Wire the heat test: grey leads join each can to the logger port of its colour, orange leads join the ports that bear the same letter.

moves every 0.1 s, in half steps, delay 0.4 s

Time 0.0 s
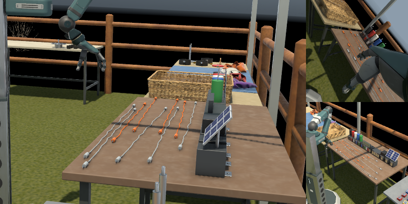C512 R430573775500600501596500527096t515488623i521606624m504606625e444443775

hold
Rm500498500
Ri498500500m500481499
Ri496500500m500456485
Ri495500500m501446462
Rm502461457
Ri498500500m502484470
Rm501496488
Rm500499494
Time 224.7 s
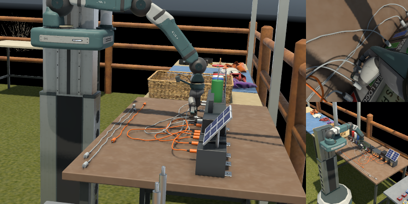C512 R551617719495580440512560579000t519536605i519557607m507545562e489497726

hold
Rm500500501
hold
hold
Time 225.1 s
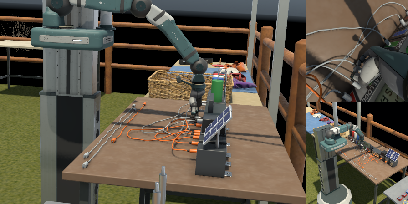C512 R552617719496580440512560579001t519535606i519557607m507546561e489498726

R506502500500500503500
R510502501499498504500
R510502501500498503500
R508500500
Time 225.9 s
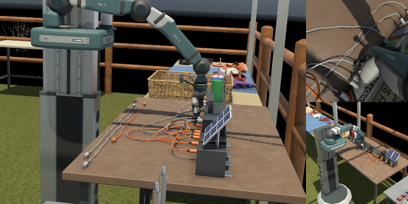C512 R554618719495580440510560579002t519534606i519557607m507546562e489502726

R507500498t501511495i502489493m500499501
Rt501513493i503487491
Rt500516492i501485490
Rt500518490i501484488
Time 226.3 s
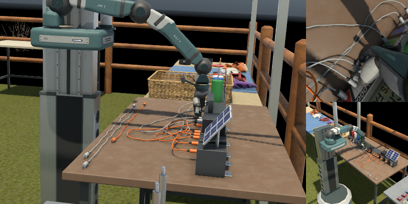C512 R556618719494580440510560579002t519534607i519556607m507546562e489504726

Rt501520489i503482487
Rt502522487i504480485
hold
R508496497
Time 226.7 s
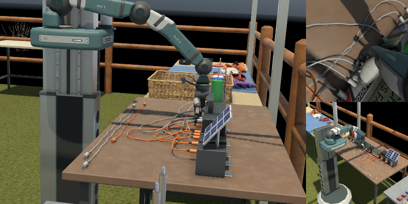C512 R556618719495580440510560579001t520535606i520556606m507545563e489505726

R513494495
R515494495
R514496497
R517494497500500497500
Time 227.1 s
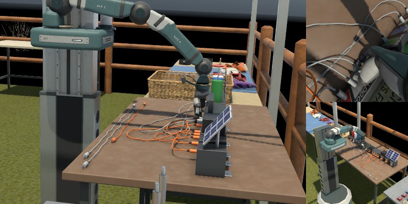C512 R556618719495580440510560579000t520536606i519557607m507545563e489505726

R520494496501498493500
R521494495500494489500t500520488
R524492495499492483500t500520486i505480485
R523490496499494486500
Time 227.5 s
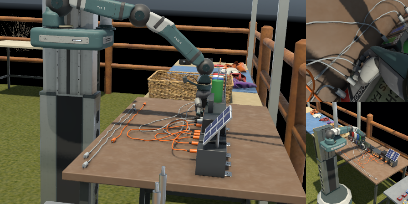C512 R557618719494580440509560579000t520536606i519557607m507545563e489508726

R517492497
hold
R517492497500500497500
hold
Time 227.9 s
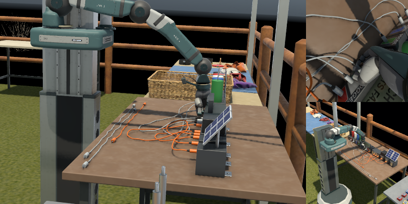C512 R559617718503580440510560580000t521537605i519557607m507545563e489504726

Rt500519489i505480486
R513494498t499509495i502489494
R501496499500502500500t500499500i500499500
R499498499t500497500i500502500
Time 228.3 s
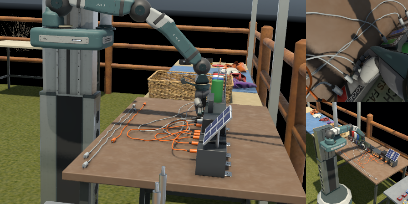C512 R559617718505580440509560580000t521537605i518557607m507545563e489503726

R500498500t501496501i500504500
R496490507500500500500t499494500i499506499m500499503
R488476519500498500500t498495501i499506499m500499506
R478460529500502497500t497497501i499503500m500500506
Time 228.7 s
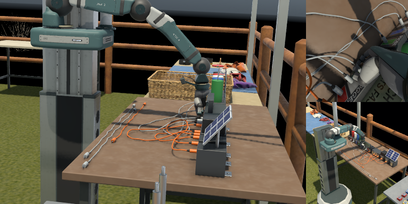C512 R559617718505580440509560580002t521535605i518559608m507545563e489502726

R466448534501510493500m500500506
R449446529504526487500m500500506
R433454514508542483500t499500500
R428468498511550480500
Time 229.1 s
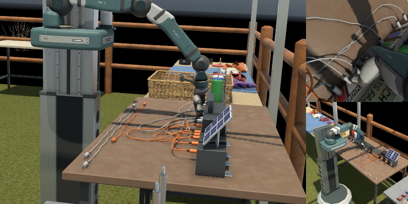C512 R557614721506580440509559580010t520529606i518565607m507544567e489497727

R429482488512550478500
R433492484513550480500
R434496483516552480500
R437498480518552481500
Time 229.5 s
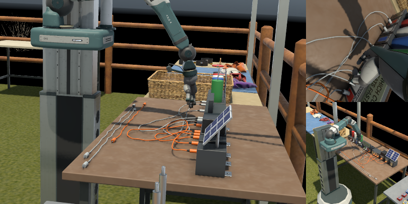C512 R545603725501582443534553577011t518529606i517565608m507544574e486476729

R438498478518550481500
R437500480519548480500
R434498477520548478500
R430500476520548478500
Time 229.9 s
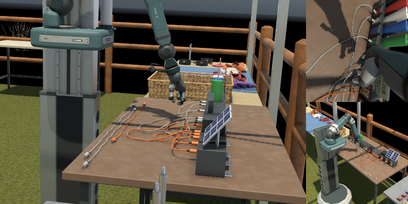C512 R531602722495589454570536562011t518529606i517565608m507544574e482463726

R426500474522548479500
R433500475519540482500
R447500481514530485500
R467500488508516491500
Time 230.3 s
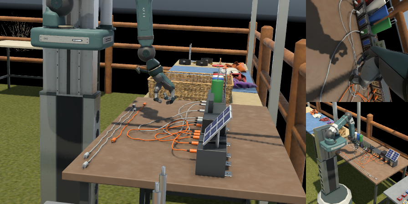C512 R517601718495595470592516535011t518529606i517565608m507544574e479459722

R486500495503506497500
R497500497
hold
hold
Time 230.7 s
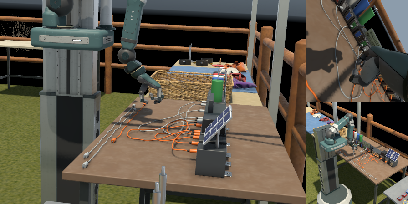C512 R504602715501599483599501510011t518529606i517565608m507544574e480460716

hold
B501500500
B506500498
B515500494
B525500490
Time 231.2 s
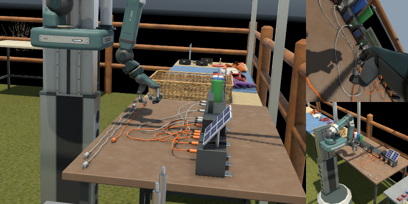C512 R503602714501599484600500509011t518529606i517565608m507544574e480461716

B535500486
B544499482
B551499479
B557499478
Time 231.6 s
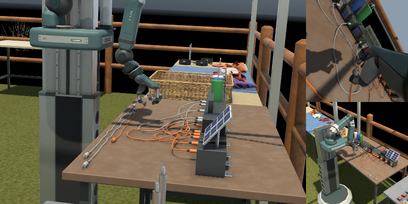C512 R502601709501599483600500508011t518529606i517565608m507544574e479461712

R499500499 B562499477
B565498475
B568498473
B568498475
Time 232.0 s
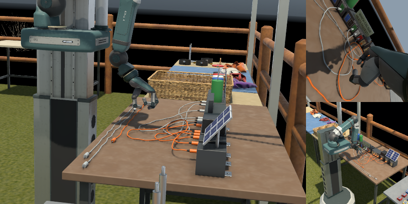C512 R498602684500599484600500503011t518529606i517565608m507544574e475461690

B567498476
B564498476
B560499478
B554499481
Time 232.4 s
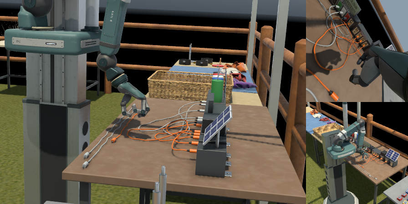C512 R488602648499599484600500495011t518529606i517565608m507544574e467461657

B547499482
B539499484
B530499489
B520500493
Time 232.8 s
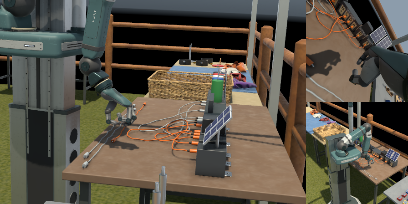C512 R477602615498599484599500488011t518529606i517565608m507544574e456461625

B510500497
hold
hold
hold
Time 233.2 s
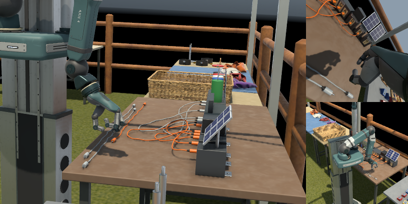C512 R469602596497599484599500483011t518529606i517565608m507544574e448461605

hold
R500498500 B500500500
R500488500e500488500
R500472500e500472500
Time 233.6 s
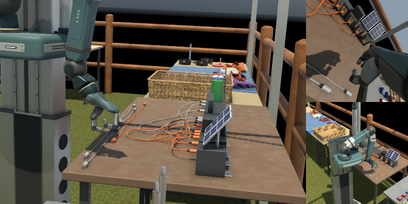C512 R469602595497599484599500483011t518529606i517565608m507544574e447461603

R500460500e500460500
R499458501e500460500
R499468501e503468500
R500484500
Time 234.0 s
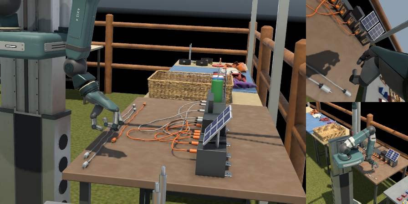C512 R469599595497599484599500483011t518529606i517565608m507544574e447460603

hold
hold
hold
hold
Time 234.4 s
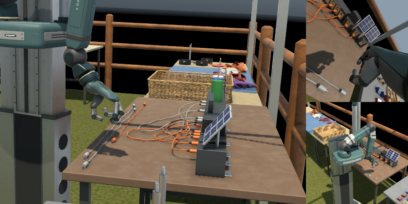C512 R469592595497599484599500483011t518529606i517565608m507544574e447451603

R490514502
R480530504
R473546508
R466558510500502500500
R457570511
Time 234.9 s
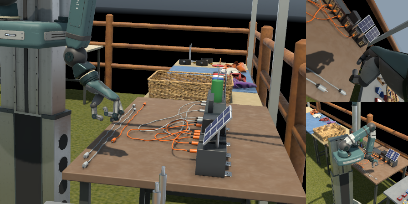C512 R469592595497599484599500483011t518529606i517565608m507544574e447451603

R450578513
R455570513500502500500
R466554510
R478536506
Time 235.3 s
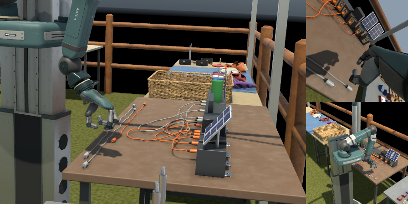C512 R464601597497599484598500482011t518529606i517565608m507544574e451462600

R486520503
R490510502
R496506502500500500500
hold
